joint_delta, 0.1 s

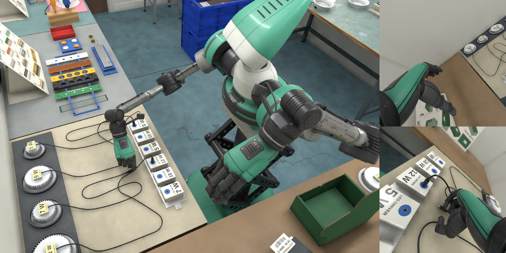R joints 54 20 -42 71 74 -81 -60, 547 -57 25, 0 -1 -100, 1 100 -1, 14, tips 18 26 106, 17 68 107, 7 44 74, -10 40 66, -22 39 60. L joints 13 116 29 86 113 -87 8, 425 441 505, 0 0 -100, -100 0 0, 96, tips 15 12 123, 21 -106 124, 4 -106 125, -13 -107 122, -28 -104 102. Torso joints 244. Base. Camera 709 743 1089, -33 -61 -72, -90 43 5

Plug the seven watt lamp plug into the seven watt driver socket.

R520462487442487517485500t500500501i500501500m500500500r500500500l500500500 L500500500499500500500500 B500500500
